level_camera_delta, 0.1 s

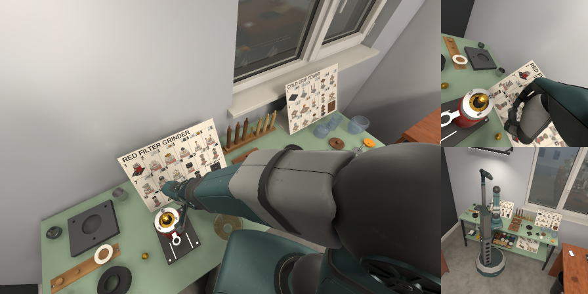R -146 618 216, 0 100 0, -82 0 57, 2, tips 18 34 106, 18 59 107, 7 45 64. Base. Head 19 54. Camera 861, 0 81 58, 100 0 0

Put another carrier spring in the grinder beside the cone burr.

R457513461499486501498t500502499i500497499m500500500 B500500500
